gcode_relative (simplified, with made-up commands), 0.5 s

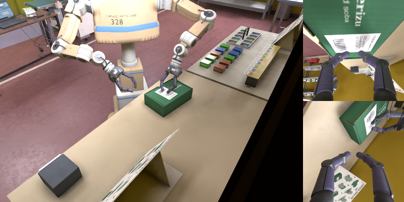R 487 -33 156, 39 68 -62, -6 69 72, 13, tips 0 -15 146, 0 15 146. L 472 157 104, 37 -44 -82, 81 58 5, 21, tips 0 20 145, 0 -18 145. Base. Camera 1412 -113 831, -75 15 -64, 20 98 -1

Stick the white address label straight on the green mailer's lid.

T1 G91 G1 X14.2 Y-20.5 Z6.4 A0.3 B-5.4 C5.0 S13.3
T2 G91 G1 X-17.0 Y-10.7 Z-15.0 A0.0 B0.0 C0.0 S29.8
